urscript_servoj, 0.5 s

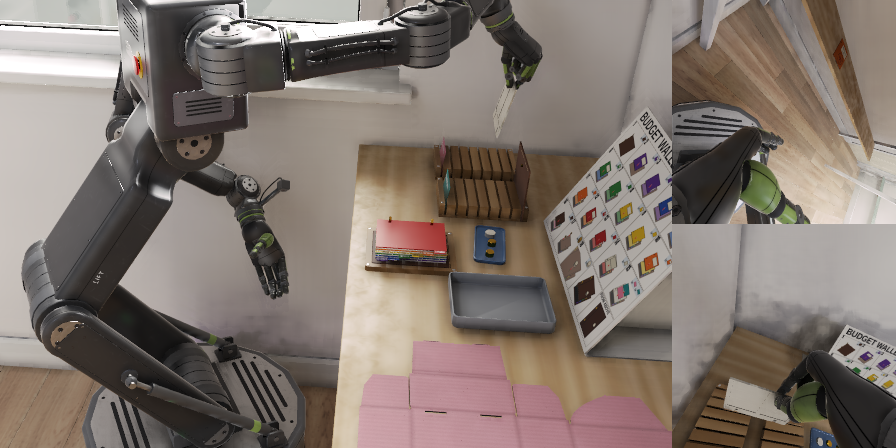R joints 96 16 -90 57 -115 82 -93, 675 -126 1018, 2 21 -98, 75 -65 -12, 0, tips 14 42 124, 16 53 125, 6 45 63, -10 42 56, -22 42 51. L joints -19 8 -19 81 67 -59 33, 176 -23 607, -40 -91 -8, -52 16 84, 96, tips 15 12 123, 21 -106 124, 4 -106 125, -13 -107 122, -28 -104 102. Torso joints 410. Base. Camera -338 -1427 1616, 37 78 -51, 91 -41 3
servoj([1.6669, 0.2798, -1.5749, 1.0018, -2.0137, 1.4257, -1.6189]) # right
rq_move(255) # right
set_thumb([0.014, 0.042, 0.124]) # right
set_index([0.016, 0.053, 0.125]) # right
set_middle([0.006, 0.045, 0.063]) # right
set_ring([-0.010, 0.042, 0.056]) # right
set_little([-0.022, 0.042, 0.051]) # right
servoj([-0.3303, 0.1463, -0.3291, 1.4124, 1.1709, -1.0256, 0.5682]) # left
rq_move(0) # left
set_thumb([0.015, 0.012, 0.123]) # left
set_index([0.021, -0.106, 0.124]) # left
set_middle([0.004, -0.106, 0.125]) # left
set_ring([-0.013, -0.107, 0.122]) # left
set_little([-0.028, -0.104, 0.102]) # left
set_torso([0.410])
set_base([0.000, 0.000, 0.0000])

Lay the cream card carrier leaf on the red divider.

servoj([1.6661, 0.5384, -1.4862, 1.2953, -1.8243, 1.6576, -1.3343]) # right
set_thumb([0.016, 0.054, 0.120]) # right
set_index([0.019, 0.041, 0.121]) # right
set_middle([0.006, 0.045, 0.064]) # right
set_ring([-0.011, 0.042, 0.056]) # right
set_little([-0.021, 0.042, 0.051]) # right
set_base([0.000, 0.000, 0.0001])
